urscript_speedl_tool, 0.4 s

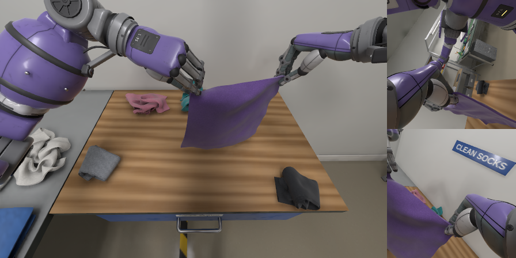R 220 211 349, -22 95 23, -46 -31 84, 0, tips 16 36 126, 17 53 126, 4 49 125, -12 47 122. L -1 192 268, 60 78 21, -69 36 63, 0, tips 18 -41 125, 16 -54 126, 4 -45 124, -13 -47 122. Base. Head 0 50. Camera 1301, 0 77 64, 100 0 0

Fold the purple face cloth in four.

speedl(in_tool([0.002, -0.006, -0.036, 0.12, -0.11, -0.25]), a=5) # right
rq_move(255) # right
set_thumb([0.000, 0.000, 0.000]) # right
set_index([0.000, 0.000, 0.000]) # right
set_middle([0.000, 0.000, 0.000]) # right
set_ring([0.000, 0.000, 0.000]) # right
speedl(in_tool([0.018, -0.014, 0.016, 0.01, -0.08, 0.08]), a=5) # left
rq_move(255) # left
set_thumb([0.000, 0.000, 0.000]) # left
set_index([0.000, 0.000, 0.000]) # left
set_middle([0.000, 0.000, 0.000]) # left
set_ring([0.000, 0.000, 0.000]) # left
set_base([0.000, 0.000, 0.000])
set_head([0.00, 0.00])
